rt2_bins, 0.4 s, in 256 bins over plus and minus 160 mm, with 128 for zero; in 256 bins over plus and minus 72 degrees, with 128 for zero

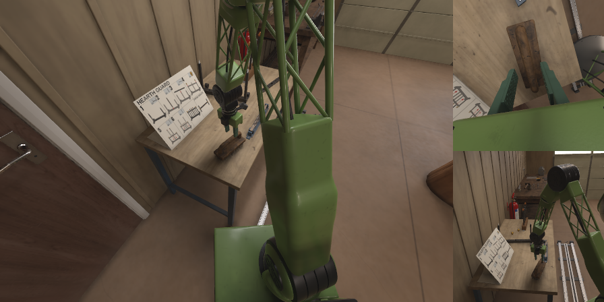R 615 129 871, 4 -10 -99, -72 -69 4, 44. Base. Camera 15 190 1488, 62 -4 -78, -6 -100 0

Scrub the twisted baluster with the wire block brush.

0 124 135 124 125 128 127 147 128 128 128
